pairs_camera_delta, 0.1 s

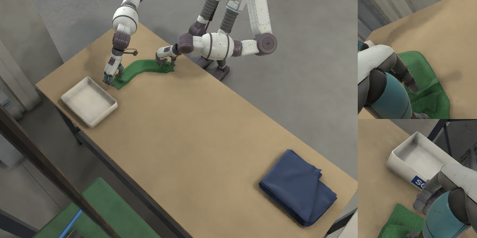R -361 -229 2006, 2 48 88, -64 68 -36, 45, tips 21 25 153, 30 91 154, 6 91 154. L -80 -327 2051, -3 49 87, 99 14 -4, 27, tips 21 -25 153, 22 -91 155, 9 -54 93. Base. Camera 1677, -2 -48 -88

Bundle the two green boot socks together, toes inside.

R: position x=+1 y=-1 z=-4 grip=+1 thumb thumb_x=+0 thumb_y=+0 thumb_z=+0 index index_x=+0 index_y=+0 index_z=+0 middle middle_x=+0 middle_y=+0 middle_z=+0 | L: position x=+1 y=-2 z=-3 grip=+1 thumb thumb_x=+0 thumb_y=+1 thumb_z=+0 index index_x=+0 index_y=+0 index_z=+0 middle middle_x=+0 middle_y=+0 middle_z=+0 | base forward=+0 left=+0 turn_left=+0.0
